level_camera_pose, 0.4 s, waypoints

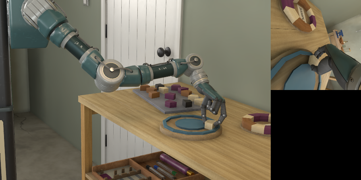R 285 521 1552, -17 94 -31, 88 0 -48, 27, tips 15 25 124, 24 67 125, 7 67 125, -10 43 56, -22 42 51. Base. Camera 565, 0 25 97, 100 -2 0
R571630638483594469588500452027t500500500i500500500m500500500r500500500l500500500 B500500500

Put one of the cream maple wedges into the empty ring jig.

R571631638483594469588500452028t500499500i500501500m500501500
